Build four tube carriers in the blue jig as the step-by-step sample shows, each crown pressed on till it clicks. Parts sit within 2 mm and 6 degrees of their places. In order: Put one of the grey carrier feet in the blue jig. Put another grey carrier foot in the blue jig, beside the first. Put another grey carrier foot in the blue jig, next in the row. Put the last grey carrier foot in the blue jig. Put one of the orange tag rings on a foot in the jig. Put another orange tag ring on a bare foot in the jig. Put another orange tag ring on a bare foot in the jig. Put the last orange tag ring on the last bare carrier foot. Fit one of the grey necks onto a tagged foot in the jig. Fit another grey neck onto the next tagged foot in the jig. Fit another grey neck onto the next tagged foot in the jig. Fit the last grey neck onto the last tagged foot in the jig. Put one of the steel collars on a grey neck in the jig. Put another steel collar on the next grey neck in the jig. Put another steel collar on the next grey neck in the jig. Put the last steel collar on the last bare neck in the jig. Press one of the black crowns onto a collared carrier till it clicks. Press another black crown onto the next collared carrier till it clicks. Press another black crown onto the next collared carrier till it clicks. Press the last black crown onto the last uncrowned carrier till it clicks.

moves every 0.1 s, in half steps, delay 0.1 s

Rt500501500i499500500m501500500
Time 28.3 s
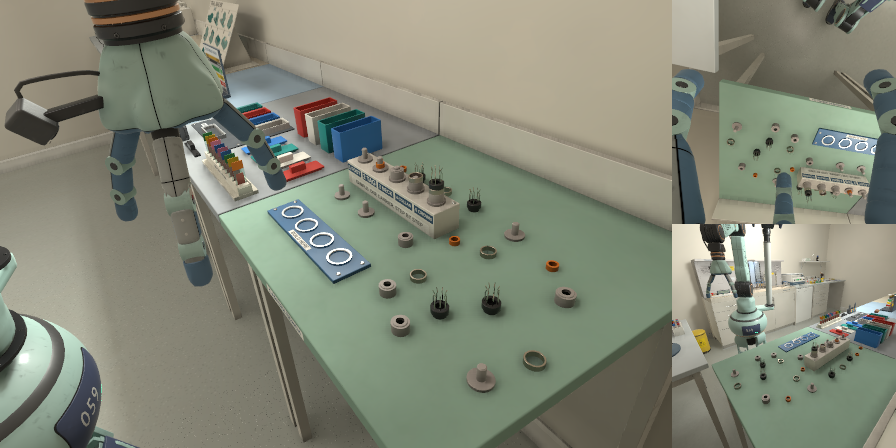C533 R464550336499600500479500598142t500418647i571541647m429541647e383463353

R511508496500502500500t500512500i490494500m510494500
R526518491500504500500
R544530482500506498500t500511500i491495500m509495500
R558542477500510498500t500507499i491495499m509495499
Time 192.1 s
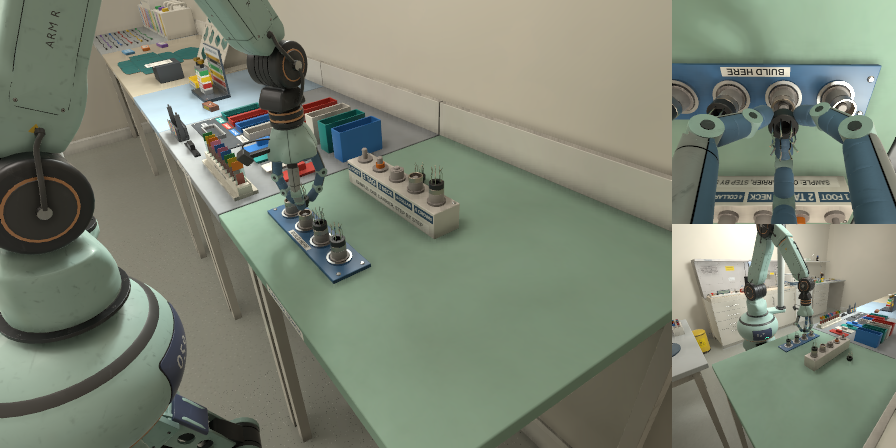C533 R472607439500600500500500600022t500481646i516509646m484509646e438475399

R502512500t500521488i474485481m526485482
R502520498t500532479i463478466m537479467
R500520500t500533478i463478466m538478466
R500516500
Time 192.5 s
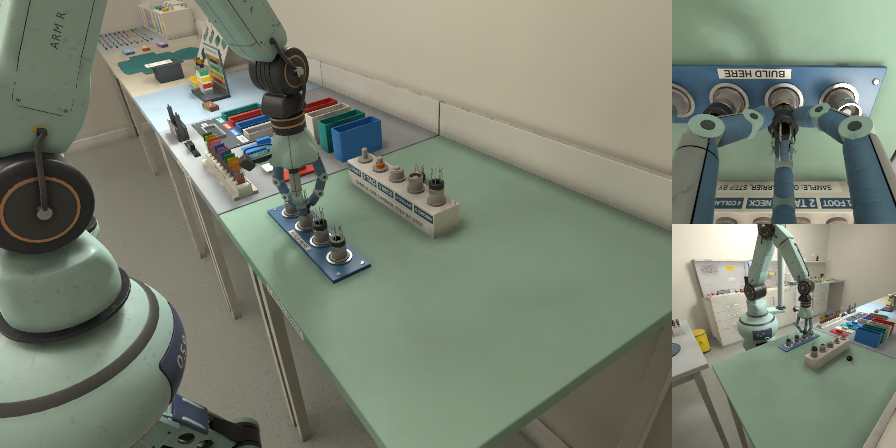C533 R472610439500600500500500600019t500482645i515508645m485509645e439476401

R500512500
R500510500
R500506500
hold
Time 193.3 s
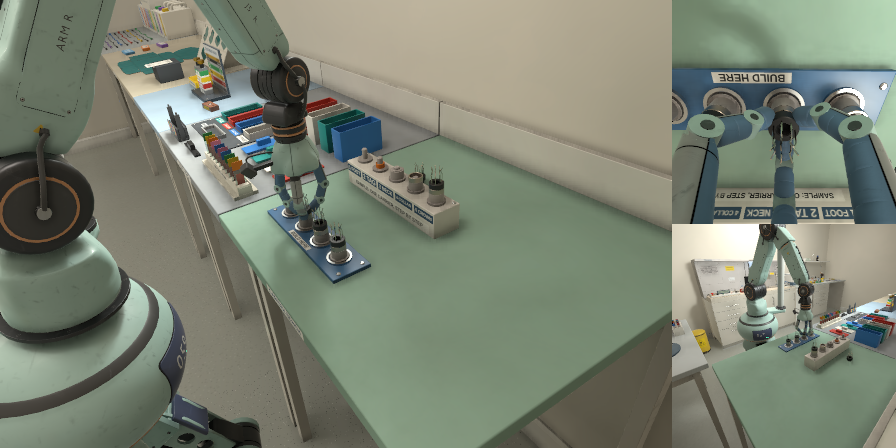C533 R472613439500600500500500600019t500482645i515508645m485509645e441478403

R500532500
R500532500
R500528500
R500516500
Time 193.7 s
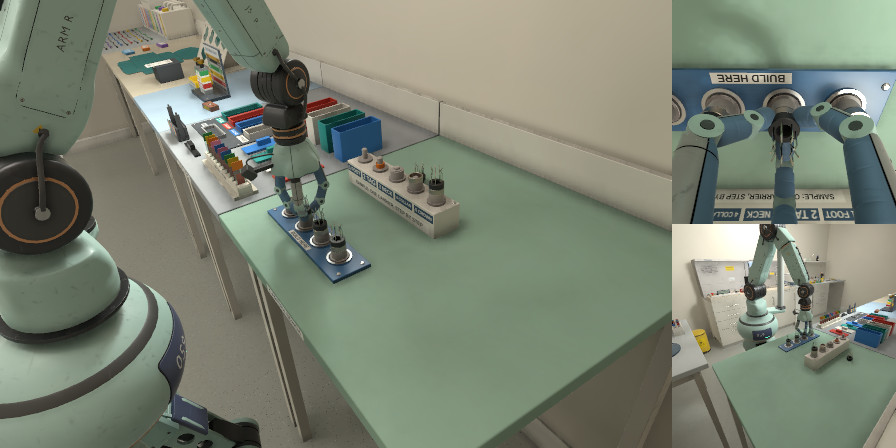C533 R472614439501600500500500600019t500483644i515509644m486509644e442478403

R500504500
R500496500
R498490500
R498490500t500531480i461479466
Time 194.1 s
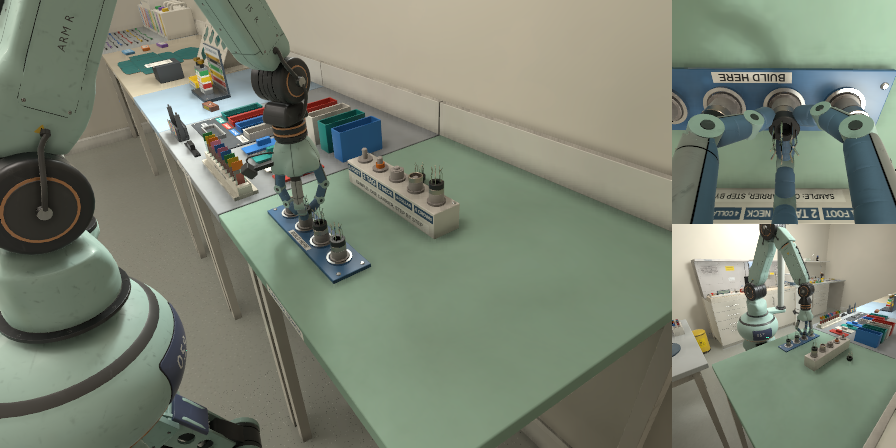C533 R472613439500600500500500600019t500483644i516508645m486510644e441478403

R500494500
hold
hold
R500506500
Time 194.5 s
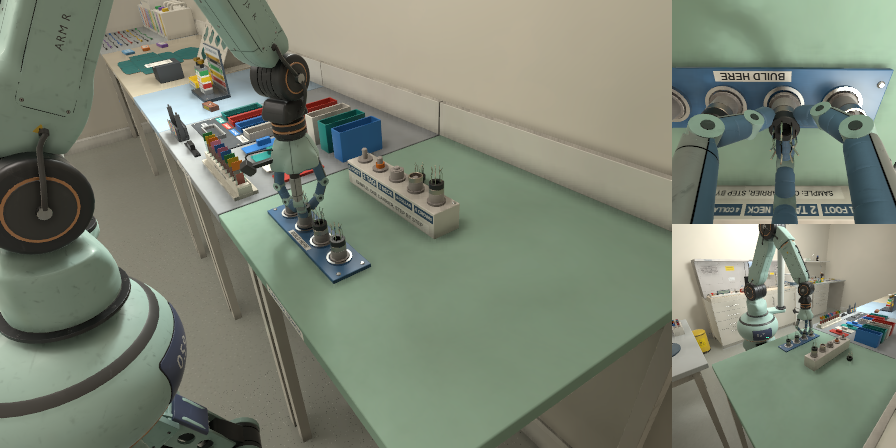C533 R472612439500600500500500600019t500483645i516508645m486510644e440477402

R500512500t500524486i468483476m529482478
Rt500509496i488493494m511493494
Rt500499500i501500500m499500500
R500502498t500497500i502501500m498501500
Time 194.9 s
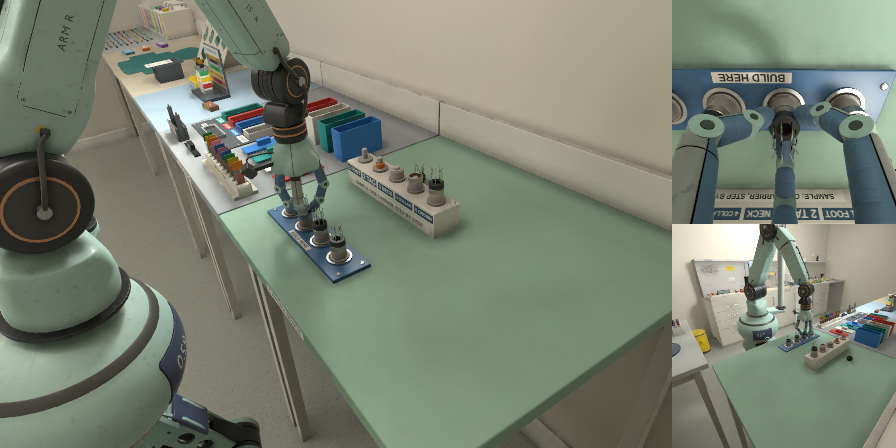C533 R472613439500600500500500600021t500482645i517509646m485510645e441478403

Rt500496500i503502500m497502500
R500502500
hold
Ri502501500m498501500
R500498500t500498501i502502500m497501501
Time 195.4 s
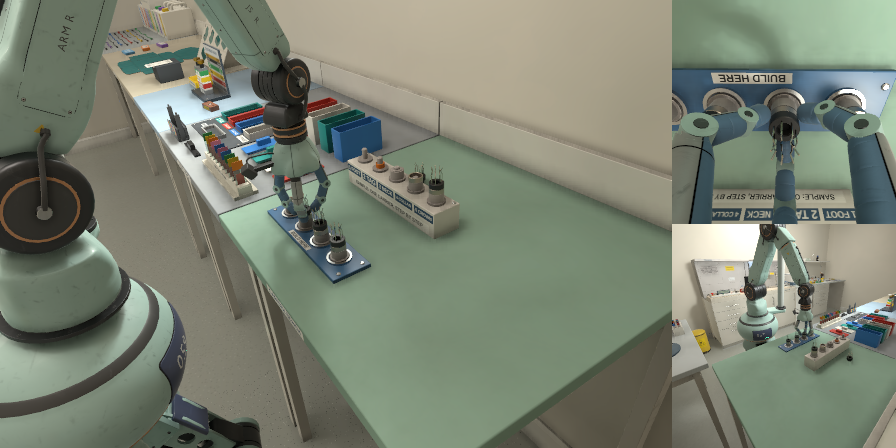C533 R472613439500600500500500600028t500477645i520511646m482512645e441478403

R500484500t500497501m496501501
R500468500t500497501i502502500
R502448500i501501501
R507434504m498500501
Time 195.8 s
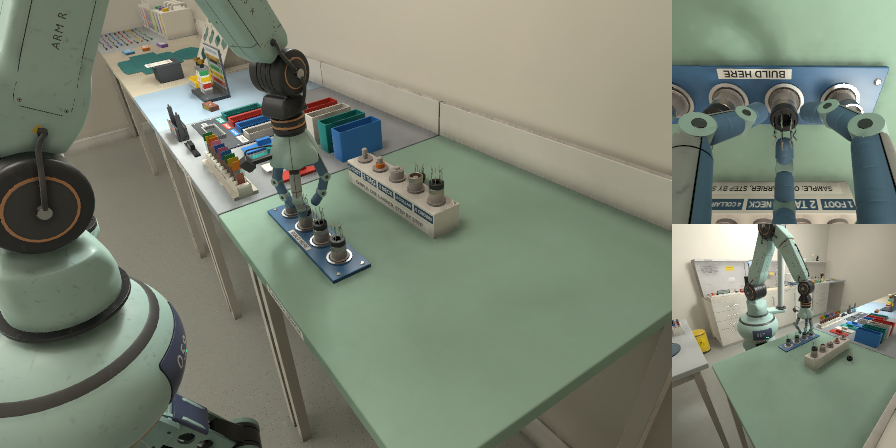C533 R472608439500600500500500600034t500475646i522513646m479513646e439477401

R531438520
R558448536
R577466546
R582482549t500499501
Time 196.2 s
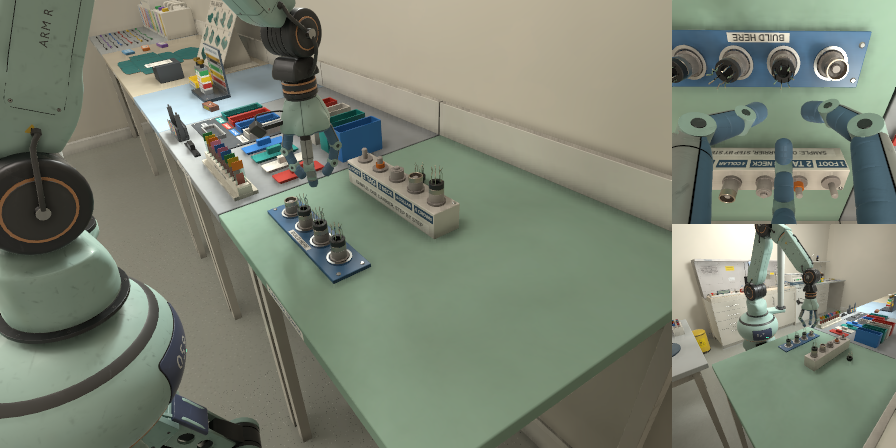C533 R481595444500600500500500600036t500474646i523513647m477513647e436474397

R584492551
R582496551t500499500
R583502553
R585506553
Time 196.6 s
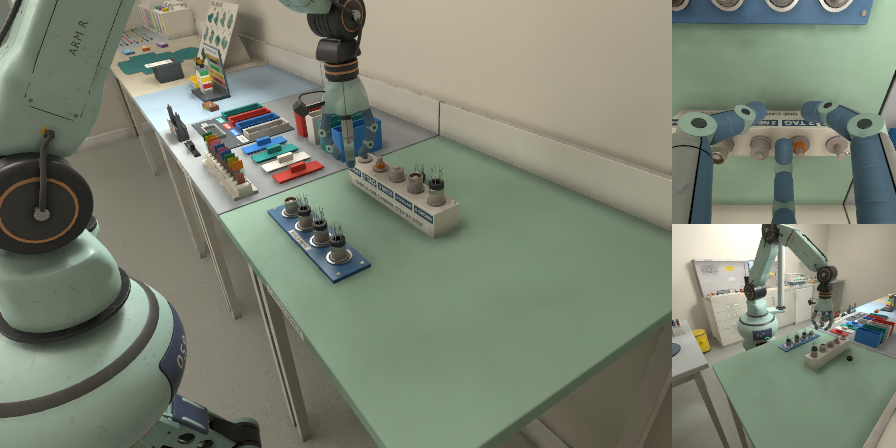C533 R499594455499600500500500600037t500473647i523513647m477513647e446482405

R584512551
R582516549
R582522549
R578528548
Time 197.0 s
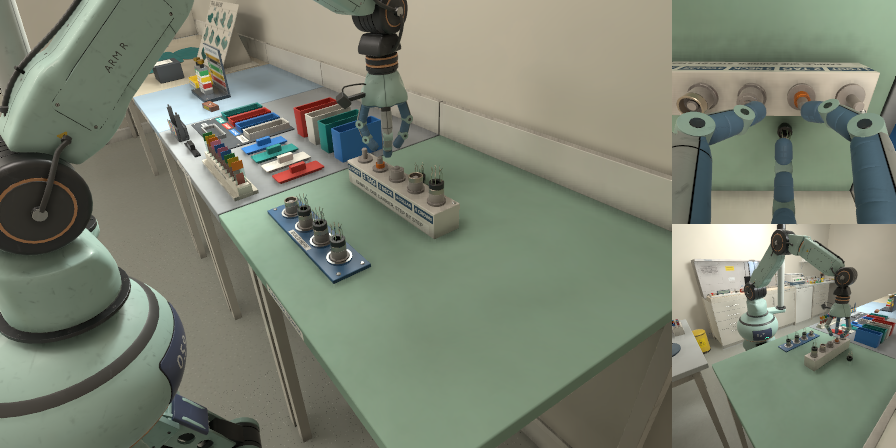C533 R518596466499600499500501600037t500473646i523513647m477513647e457496414

R569534544
R554538535
R535536521
R518532512
